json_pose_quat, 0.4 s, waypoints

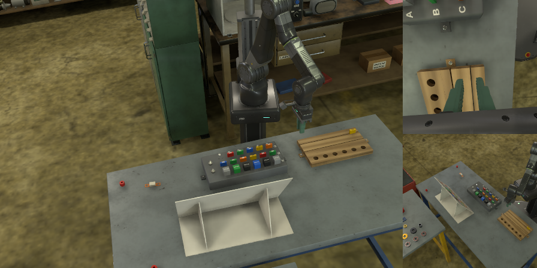R 449 184 120, 0 -1 -100, -97 -24 0, 20. Base. Camera 1976 -102 1406, -76 -8 -64, -2 100 -9
{"arm": {"position": [0.449, 0.184, 0.120], "rotation": [0.003, 0.787, -0.617, 0.003], "gripper": 0.020}, "base": [0.000, 0.000, 0.000]}

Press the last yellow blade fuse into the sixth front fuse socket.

{"arm": {"position": [0.413, 0.326, 0.120], "rotation": [0.000, 0.787, -0.616, -0.001]}}
